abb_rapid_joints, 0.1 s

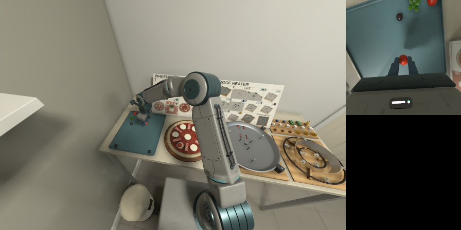R joints -20 43 33 92 -24 44 -18, 479 415 69, 3 17 -98, 98 -21 0, 23. Torso joints 541. Base. Head 8 46. Camera 3 161 673, 68 9 -72, 13 -99 0
MoveAbsJ [-19.8,42.8,33.5,91.8,-23.6,44.1,-17.9], vmax, fine, tool0;
g_MoveTo 22.8;
Set_torso [540.9];
Set_base [0.0,0.0,0.0];
Set_head [7.7,46.4];

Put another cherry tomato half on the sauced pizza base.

MoveAbsJ [-14.5,37.4,33.6,101.1,-22.2,40.1,-18.4], vmax, fine, tool0;
g_MoveTo 22.0;
